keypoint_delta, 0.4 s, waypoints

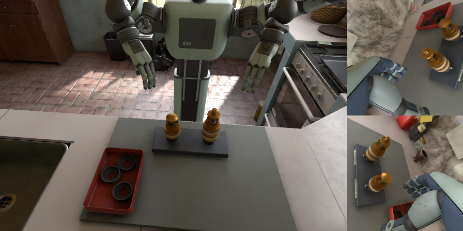R -85 370 561, 0 100 -1, 59 0 -80, 71, tips 12 -2 104, 18 81 106, 3 82 105, -11 81 102. L 236 362 539, 0 100 -1, 53 1 85, 70, tips 13 2 104, 18 -81 106, 3 -81 106, -11 -81 103. Base. Camera 610, 1 69 73, 100 -1 0

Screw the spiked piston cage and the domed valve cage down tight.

R500500498499500502500502503t500500500i500500500m500499500r500500500 L499500499504500506501502497t500500500i500499500m500500500r500500500 B500500500
